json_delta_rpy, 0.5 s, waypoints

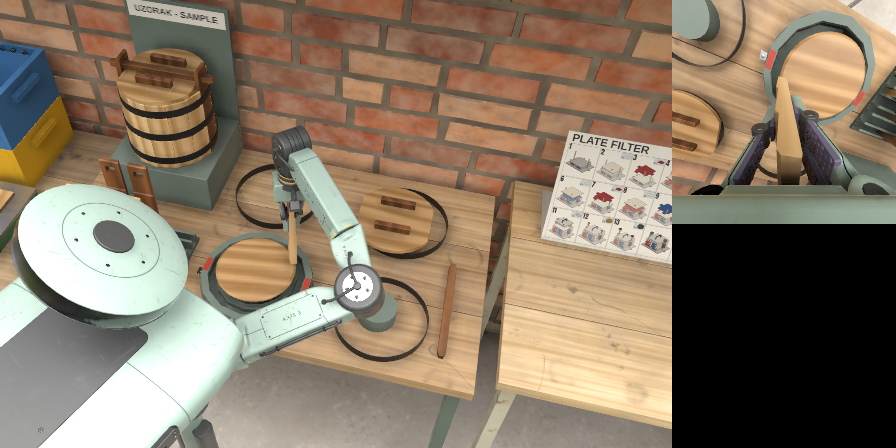R 663 78 220, -2 1 -100, -68 73 2, 14. Base. Camera -174 -586 1423, 56 36 -75, 57 -82 3

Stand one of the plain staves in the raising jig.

{"arm": {"position": {"x": 11.4, "y": -15.3, "z": -15.2}, "rotation": {"roll": -0.5, "pitch": 0.0, "yaw": 3.8}, "grip": 0.00}}
